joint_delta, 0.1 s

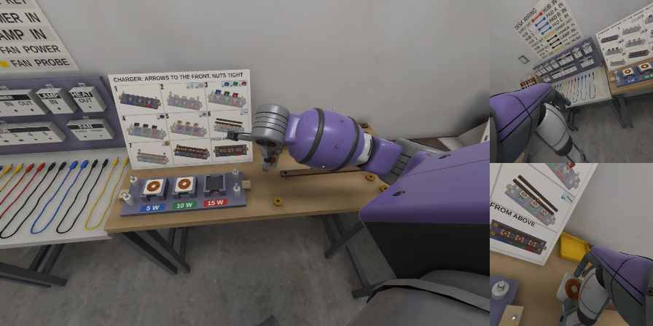R joints 53 56 -38 125 28 -109 87, 434 -304 77, -10 0 -100, 67 -74 -6, 28, tips 17 18 107, 16 77 108, 7 45 64, -10 42 56. L joints 125 116 -46 138 112 -95 27, 240 360 378, 0 0 -100, -100 0 0, 96, tips 15 12 123, 21 -106 124, 4 -106 125, -13 -107 122. Torso joints 442. Base. Head -32 49. Camera 148 -41 503, 56 -35 -75, -53 -85 0

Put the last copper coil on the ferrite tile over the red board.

R556430462497495464467485t500511497i502487496m500500500r500500500 L501498505498502497501500 T498 E501499
